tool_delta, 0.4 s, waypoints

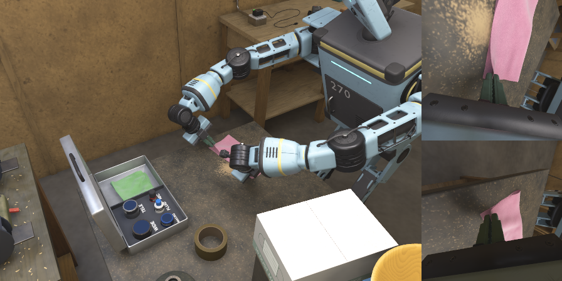R -1 900 1046, 55 82 19, 64 -55 54, 3. L 149 901 880, 27 82 50, 64 -54 55, 2. Base. Camera 930, 0 65 76, 100 0 0

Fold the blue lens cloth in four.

R500500500501500501519 L500500499500500501520 B500500500
